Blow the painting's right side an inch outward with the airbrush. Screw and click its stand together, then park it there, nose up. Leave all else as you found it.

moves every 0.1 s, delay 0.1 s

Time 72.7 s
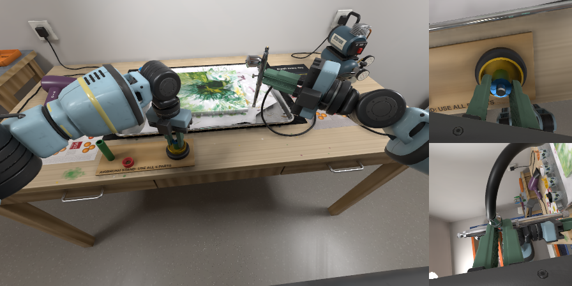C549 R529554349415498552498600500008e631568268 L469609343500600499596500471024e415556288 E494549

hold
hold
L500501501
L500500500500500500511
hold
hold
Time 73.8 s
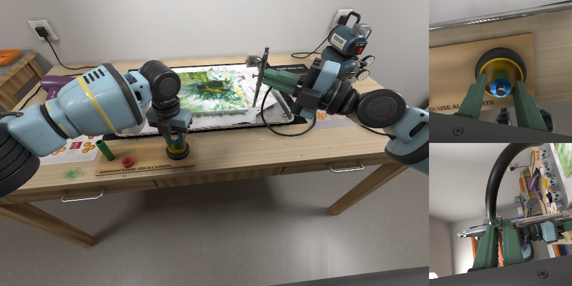C549 R529554349415498552498600500008e631568267 L469609343500600500598500482035e415555288 E494549

L500500500500452500500
L500500500500448500500
L500500500500447500500e500502500
L500500500500448500500
L499500500500448500500
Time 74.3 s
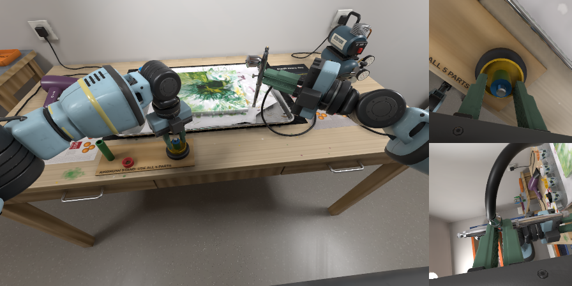C549 R529554349415498552498600500008e631568267 L469609343500600500574500567035e415557287 E494549

L500500499500448500500
L500500500500448500500e501502500
L500500500500448500500
L500500500500448500500
L500501499500448500500
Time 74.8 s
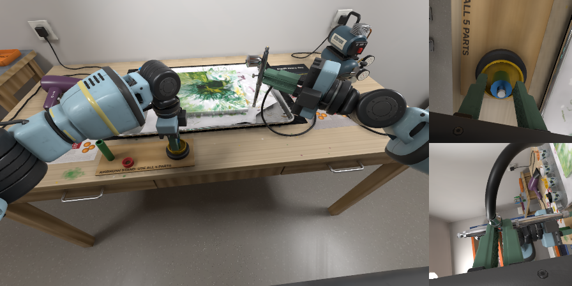C549 R529554349415498552498600500008e631568267 L469609343500600500486500599035e415559287 E494549

L500500500500448500500
L500500500500447500500e502503500
L500500500500447500500
L500500500500448500500
L500500500500448500500
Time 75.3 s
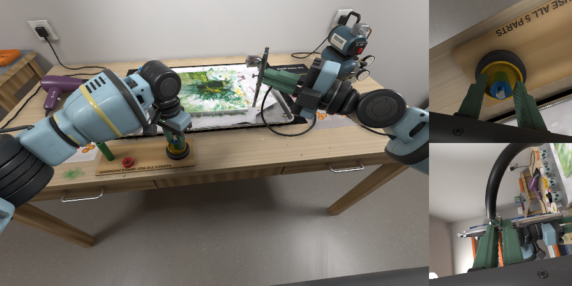C549 R529554349415498552498600500008e631568267 L469609342500600500410500543035e416562287 E494549

L500500500500448500500
L500500500500448500500e502505499
L500500500500448500500
L500500500500448500500
L500501500500448499500e502507498
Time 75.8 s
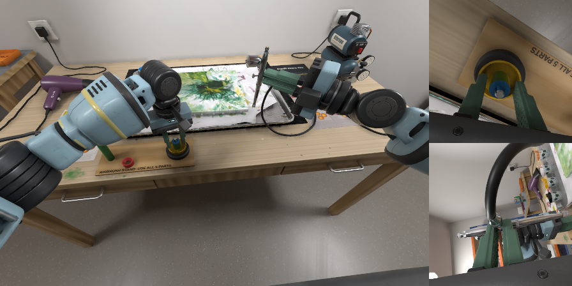C549 R529554349415498552498600500008e631568267 L469609343500600500413500450035e418566286 E494549

L500500500500448500500
L500500500500447500500
L500500500500449500500
L500500500500455500500e502505499
L500500500500463500465
